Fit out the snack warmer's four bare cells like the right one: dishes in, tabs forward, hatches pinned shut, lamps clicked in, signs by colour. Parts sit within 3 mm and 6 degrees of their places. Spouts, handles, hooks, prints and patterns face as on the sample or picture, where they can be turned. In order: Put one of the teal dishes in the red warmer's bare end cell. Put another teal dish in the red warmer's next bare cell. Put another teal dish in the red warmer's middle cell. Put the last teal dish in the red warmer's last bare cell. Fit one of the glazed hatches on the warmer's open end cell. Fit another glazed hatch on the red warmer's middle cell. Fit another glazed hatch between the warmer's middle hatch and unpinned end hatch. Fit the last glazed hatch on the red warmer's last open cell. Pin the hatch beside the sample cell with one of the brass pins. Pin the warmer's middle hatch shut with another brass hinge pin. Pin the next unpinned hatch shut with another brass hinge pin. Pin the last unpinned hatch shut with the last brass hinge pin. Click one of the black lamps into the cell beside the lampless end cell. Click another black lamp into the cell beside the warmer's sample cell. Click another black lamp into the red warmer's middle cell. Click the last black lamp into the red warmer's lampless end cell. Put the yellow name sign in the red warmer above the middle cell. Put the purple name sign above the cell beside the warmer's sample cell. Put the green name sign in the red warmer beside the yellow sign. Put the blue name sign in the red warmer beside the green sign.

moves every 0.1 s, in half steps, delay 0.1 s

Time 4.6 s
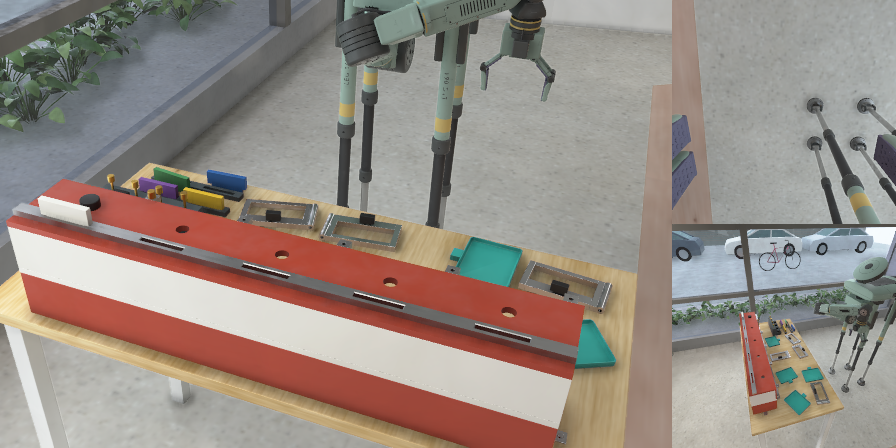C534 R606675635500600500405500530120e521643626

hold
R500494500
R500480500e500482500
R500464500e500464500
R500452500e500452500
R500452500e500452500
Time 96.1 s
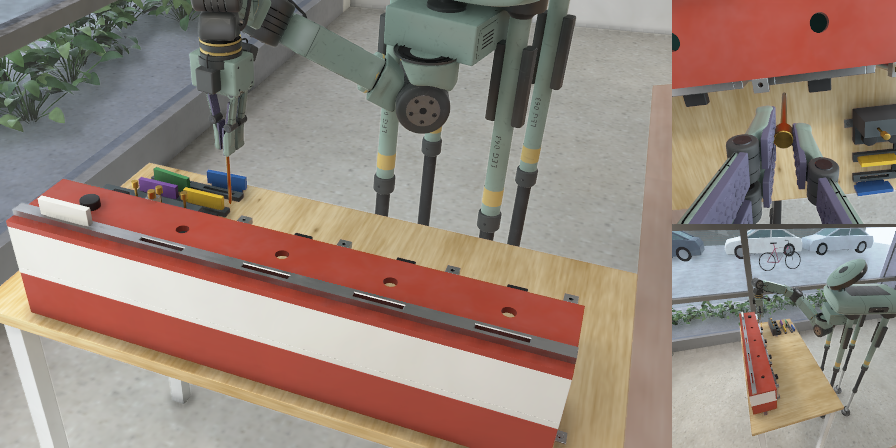C534 R464646520500600500410500545012e472623602

R524512479500486500500
R507510493499494498500
hold
R500500500
hold
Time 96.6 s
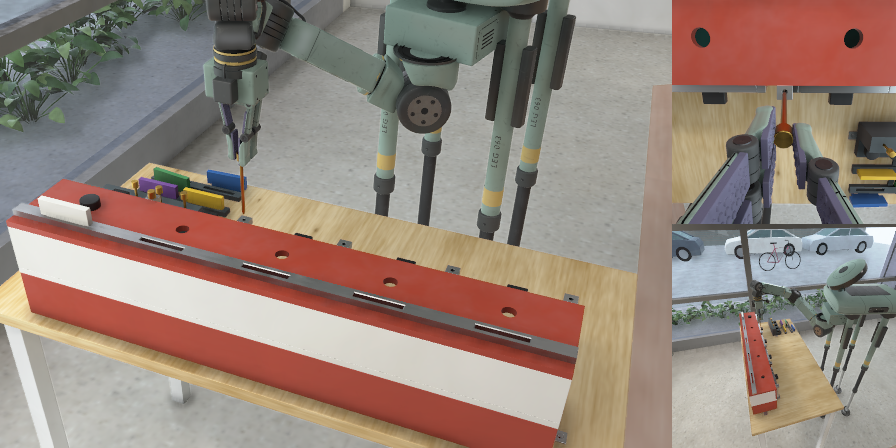C534 R469648516500600500407500536012e472624598

R500502500
R498508501
R498516501
R498524501
R498530501
R501532502
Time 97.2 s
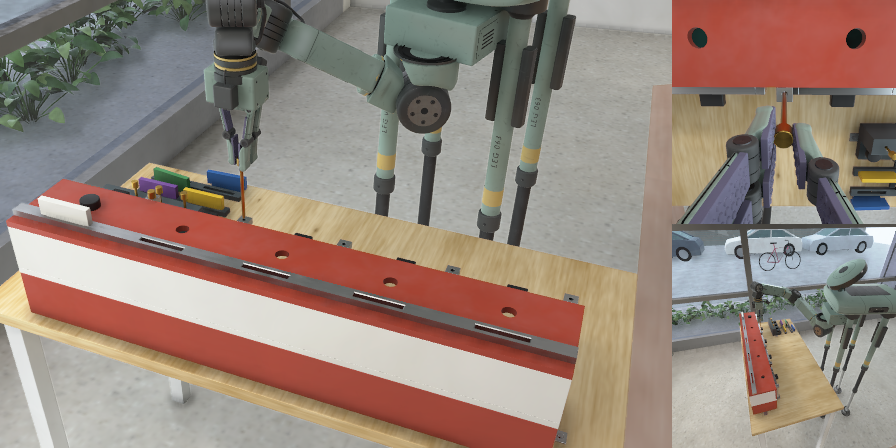C534 R468651516500600500407500536012e471625599

R500536500
R500548500
R500560500
R500566500499500498500e487528513
R500566500e488526515
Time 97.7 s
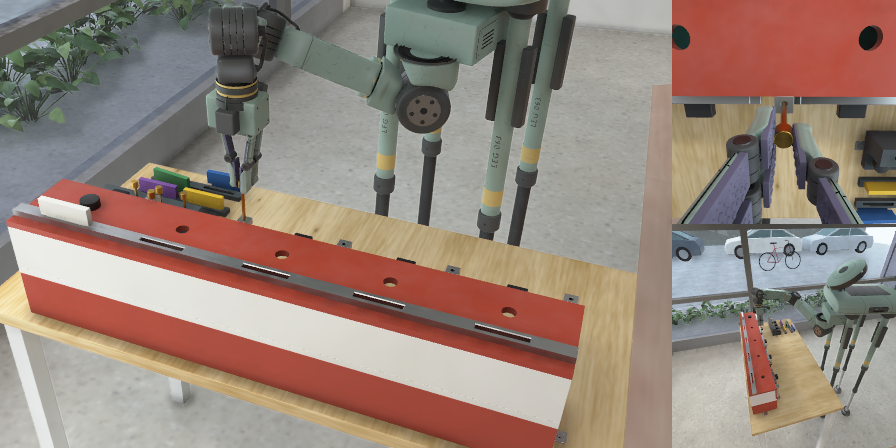C534 R468662516500600500407500536012e468631601

R500554500
R500542500
R500528500
R500520500
R500510500
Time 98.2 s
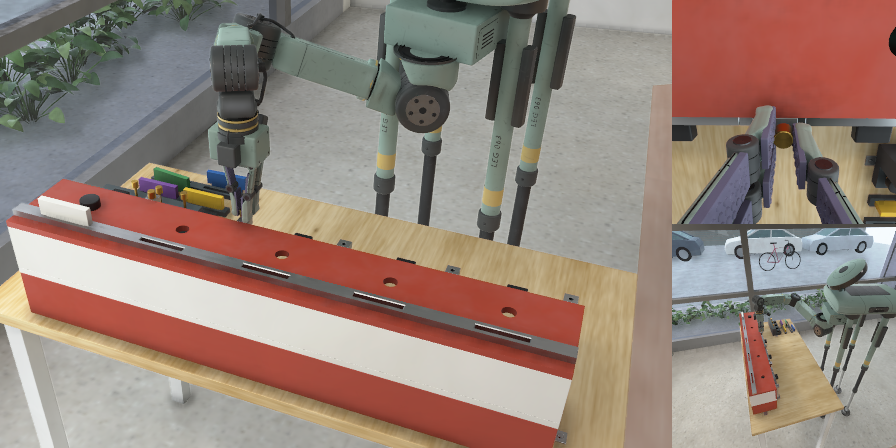C534 R468675516501600500407501536012e466637603

R500504500
hold
hold
R500500500500500500510
R500500500500500500509
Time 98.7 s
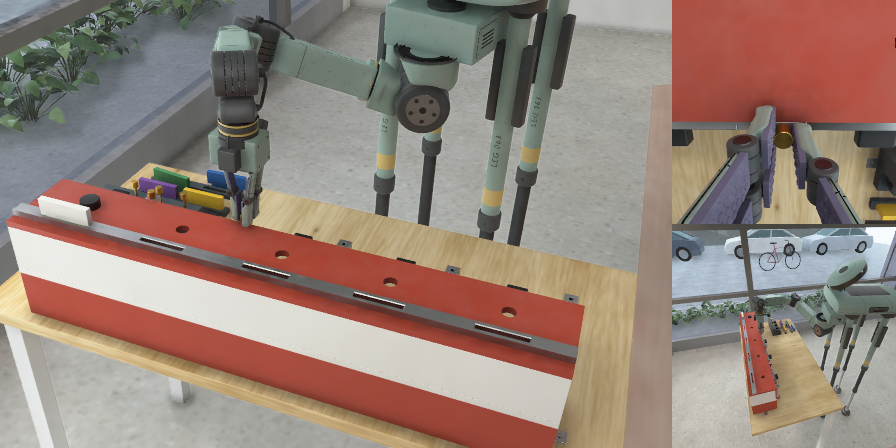C534 R468677516501600500407501536012e466638604

hold
hold
hold
hold
R500492500500500500513
R500480500
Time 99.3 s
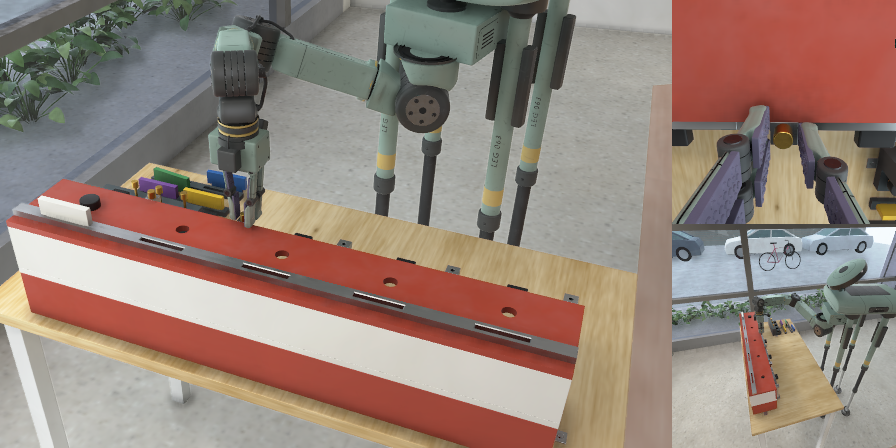C534 R468677516501600500407501536021e466638604

R496468505
R489462512500504500500
R473468528500510500500
R450484548500516500500
R429504567500524500500
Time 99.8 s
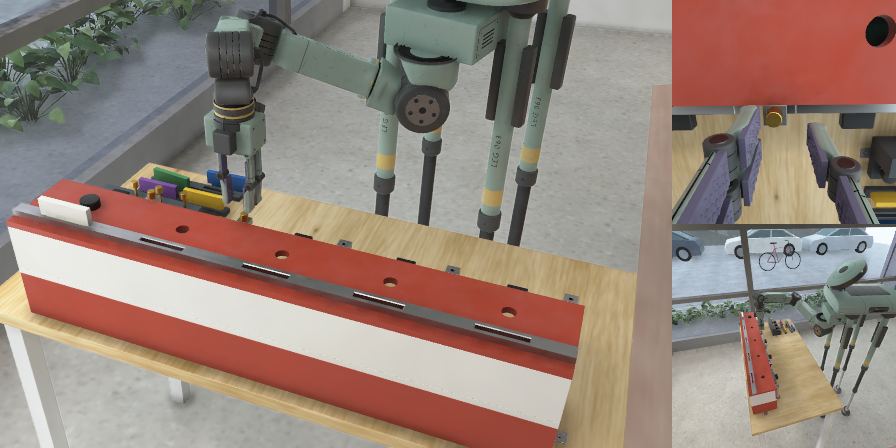C534 R466670519501600500408501539034e467634605

R420520581500528500500
R412530588503530501500
R412536591503532501500
R412538588500532500500
R414538590500532500500
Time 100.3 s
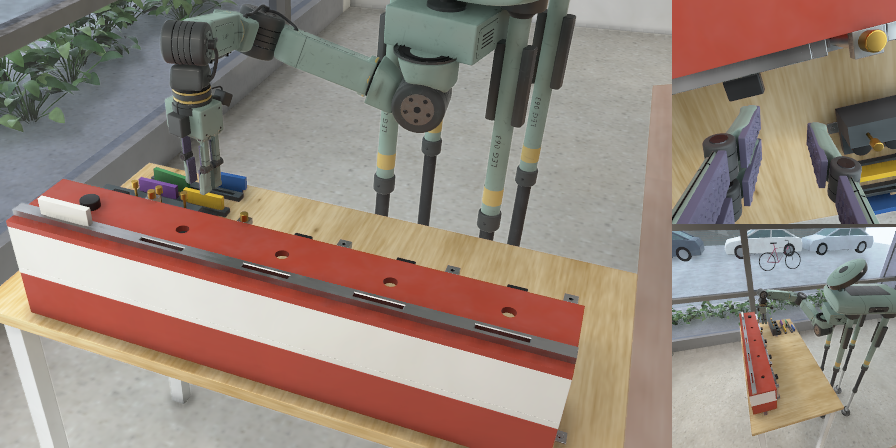C534 R445674539501600500420500560034e467639623

R412538591501532502500e512518557
R412540591501532502500e513516551
R414540587501530502500
R414540587501530502500
R418538582501530502500
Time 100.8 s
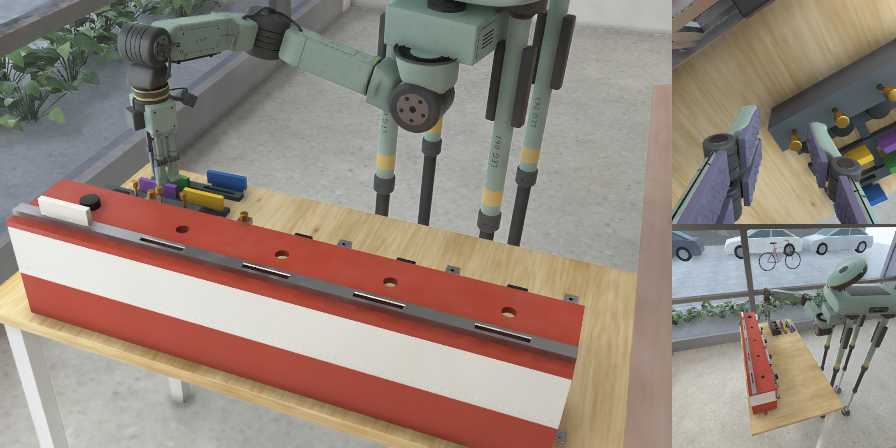C534 R422684562501600500441501580034e469644637

R432532568501526502500
R449524554501520502500
R466516535501512502500
R481508518
R492504506500502500500
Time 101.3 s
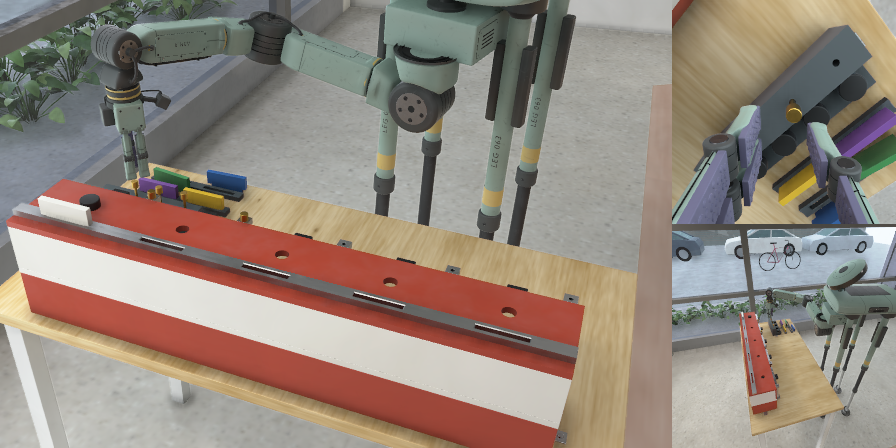C534 R406692579500600500459500591034e470648641

hold
hold
hold
R502506499
R500516500
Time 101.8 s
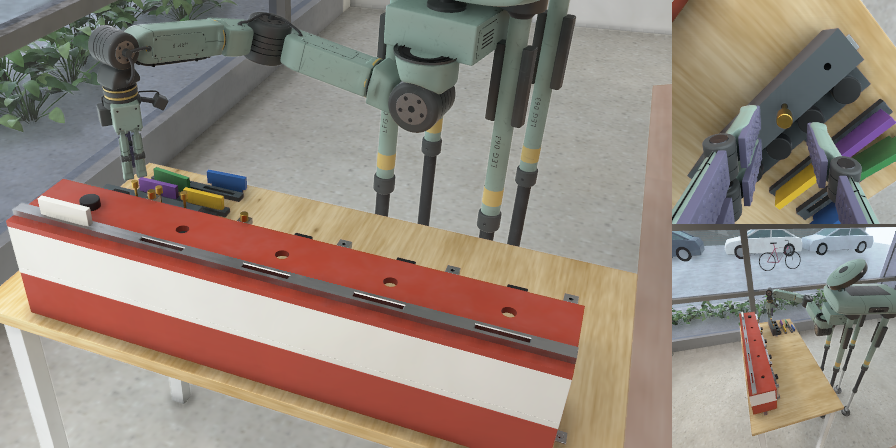C534 R405693580500600500459500591034e470649640

R500528500
R500534500
R500532500
R500524500500500500466
R500514500
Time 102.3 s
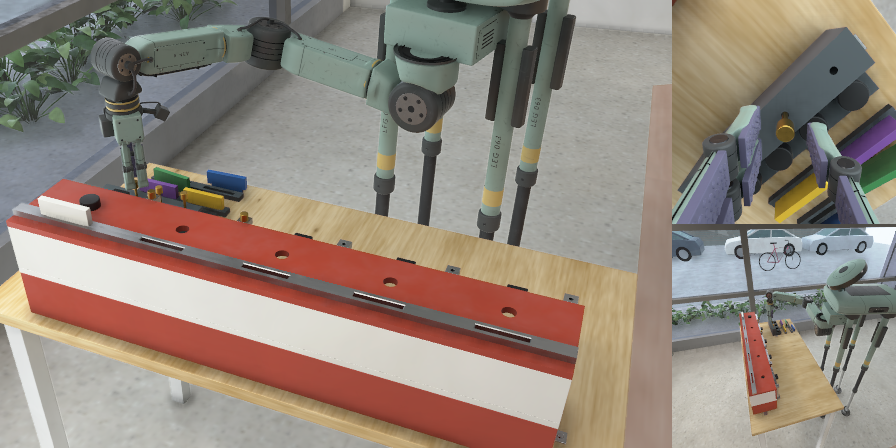C534 R405699580500600500459500591034e470652642

hold
hold
hold
R500500500
hold
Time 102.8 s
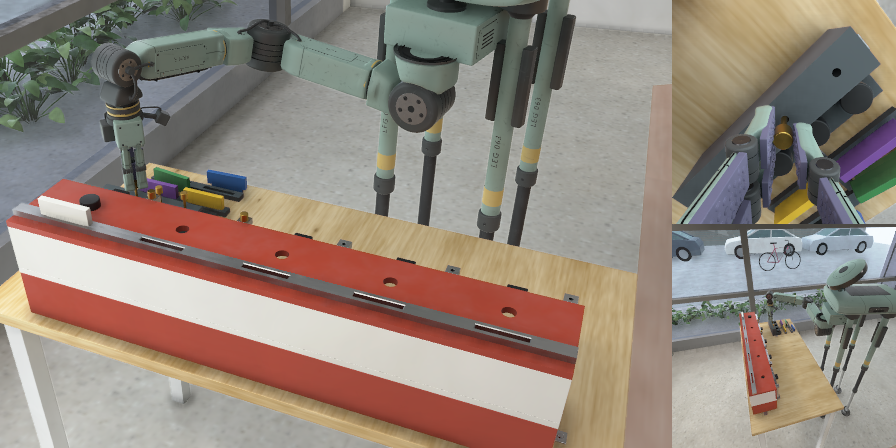C534 R405701580500600500459500591012e470653642

hold
hold
R500486500
R500470500
R500444500
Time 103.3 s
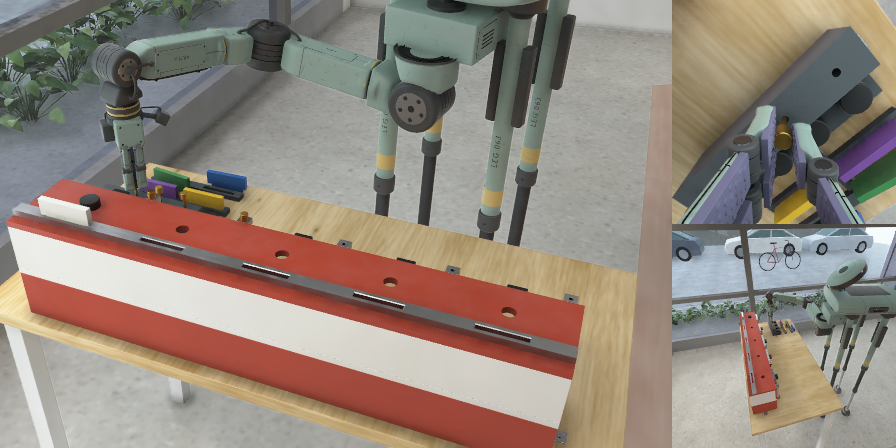C534 R405700580500600500459500591011e470652642

R500426500
R500412500
R503410498
R512416489500498500500
R525422480500494500500
